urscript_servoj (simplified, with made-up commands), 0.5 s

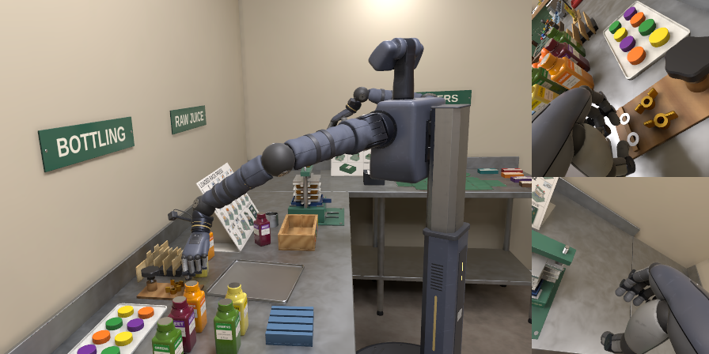R joints 122 76 -107 116 87 -66 27, 500 -320 1167, 0 0 -100, 97 26 0, 52, tips 15 13 124, 21 80 125, 4 80 125, -13 81 122, -27 83 109. L joints 69 71 -103 63 63 -77 125, 401 696 861, -1 1 -100, 51 -86 -1, 12, tips 17 -28 107, 17 -66 108, 6 -44 74, -10 -40 66, -22 -39 60. Torso joints 763. Base. Camera -547 1422 1414, 64 -74 -21, -76 -65 -5
right: servoj([2.1278, 1.3315, -1.8728, 2.0256, 1.5123, -1.1447, 0.4679])
right: rq_move(117)
right: set_thumb([0.015, 0.013, 0.124])
right: set_index([0.021, 0.080, 0.125])
right: set_middle([0.004, 0.080, 0.125])
right: set_ring([-0.013, 0.081, 0.122])
right: set_little([-0.027, 0.083, 0.109])
left: servoj([1.2106, 1.2454, -1.7934, 1.1074, 1.1018, -1.3371, 2.1826])
left: rq_move(223)
left: set_thumb([0.017, -0.028, 0.107])
left: set_index([0.017, -0.066, 0.108])
left: set_middle([0.006, -0.044, 0.074])
left: set_ring([-0.010, -0.040, 0.066])
left: set_little([-0.022, -0.039, 0.060])
set_torso([0.763])
set_base([0.000, 0.000, 0.0000])

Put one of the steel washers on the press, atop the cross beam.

right: servoj([2.1278, 1.3276, -1.8727, 2.0254, 1.5113, -1.1453, 0.4715])
right: rq_move(116)
right: set_little([-0.028, 0.083, 0.109])
left: servoj([1.1344, 1.1646, -1.8036, 1.0151, 1.0934, -1.2882, 2.2197])
left: set_middle([0.006, -0.044, 0.075])
set_base([0.000, 0.000, -0.0006])
